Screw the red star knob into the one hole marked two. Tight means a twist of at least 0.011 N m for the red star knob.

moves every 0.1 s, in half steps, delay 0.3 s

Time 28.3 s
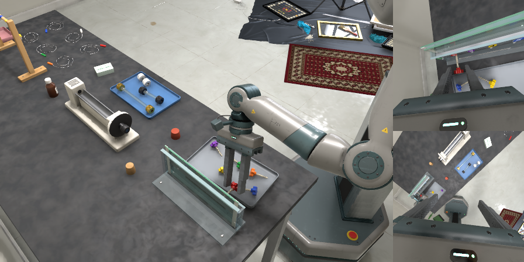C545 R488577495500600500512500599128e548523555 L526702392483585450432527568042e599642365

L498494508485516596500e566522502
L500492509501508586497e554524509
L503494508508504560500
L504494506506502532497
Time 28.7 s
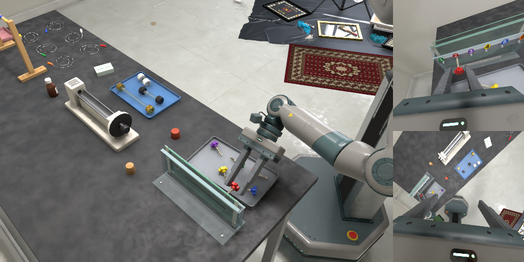C545 R489576495500600500512500599128e548523555 L525702392439552440433506574039e611644363

hold
L502496501500500504497
hold
L500498500500500500497
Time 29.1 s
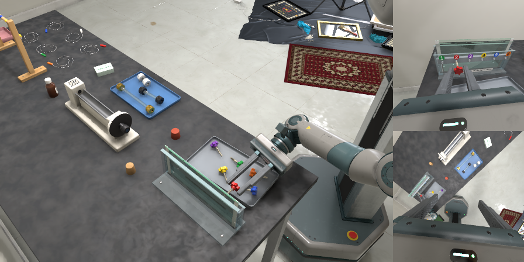C545 R489577495500600500512500599128e548523555 L525701393424531443437483576033e616646364

hold
hold
hold
L500498500465514476500
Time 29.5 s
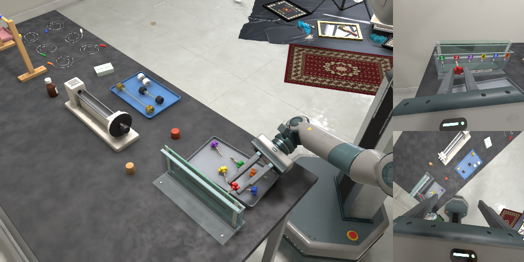C545 R489577494500600500512500599128e548523555 L525701393424531443437482576028e616646364

L500498500432528449500
L500498500402540428500e448476487
L501498503392544420500
L501498503389544419500
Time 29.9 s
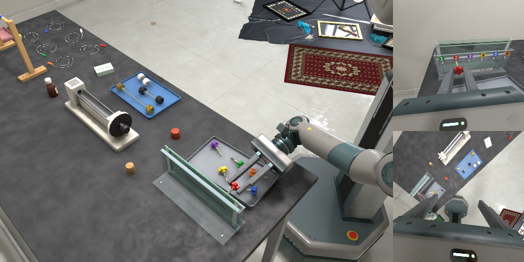C545 R489577495500600500512500599128e548523555 L525701393424531443440500580028e614645364

L502498501388546416500e441472492
L502498501388544416500
L502498501388546416500
L502498501387544418500
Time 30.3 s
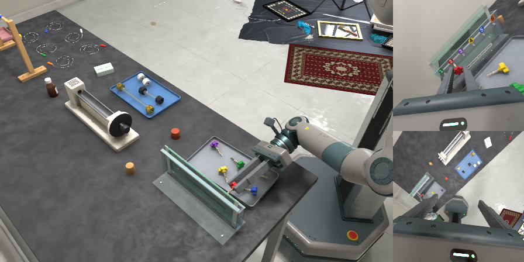C545 R489577494500600500512500599128e548523555 L525701393423530443475567570029e606641362

L502498501387544418500e441474501
L502496501387544418500
L502496501388544416500
L502496501388544416500
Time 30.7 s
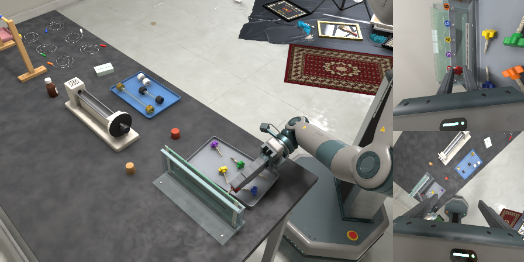C545 R489577495500600500512500599128e548523555 L525701393423530443526595515029e597637361

L502496501387544418500e441472510
L502496501387544418500
L501498503387544418500
L499498502388544416497
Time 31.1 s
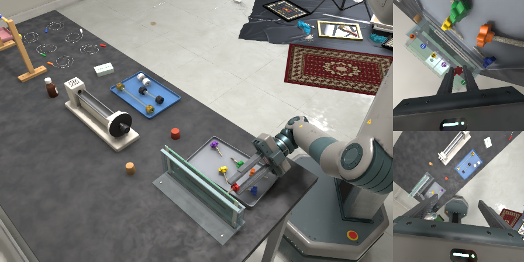C545 R489577495500600500512500599128e548523555 L525701393424531443561563452028e588633362

L499498502390544417509e438470520
L501498503390546417500
L501498503393546419500
L501498503411536432500
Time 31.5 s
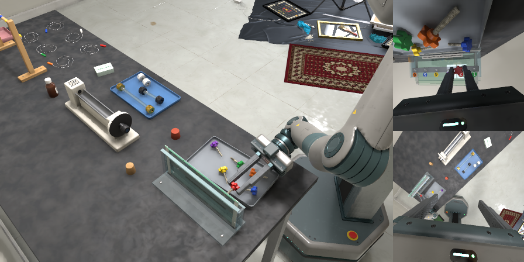C545 R489577495500600500512500599128e548523555 L525701393424530443558491419028e579629365

L501498503433526450500
L501498503451520464500
L502498501459516470500
L501498503463516472500
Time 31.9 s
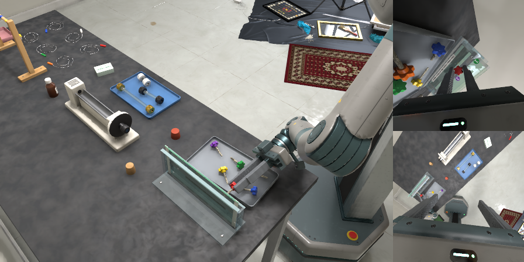C545 R489577495500600500512500599128e548523555 L525701393424530443525433430029e571625368

L501498503459516470500e469484518
L501498503441524457500
L501498503424530443500
L501496503435526451500
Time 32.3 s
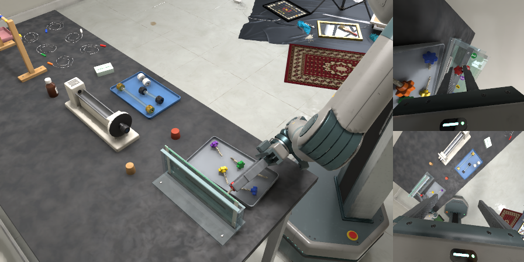C545 R489577495500600500512500599128e548523555 L525701393423530443507416446029e567623370

hold
L502496501484506487500
hold
hold
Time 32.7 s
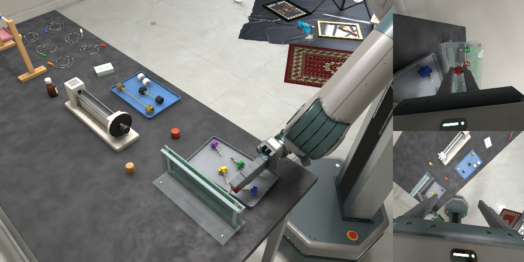C545 R489577495500600500512500599128e548523555 L525701393423531443478405478029e561620374

hold
L501498503499500502510
hold
hold
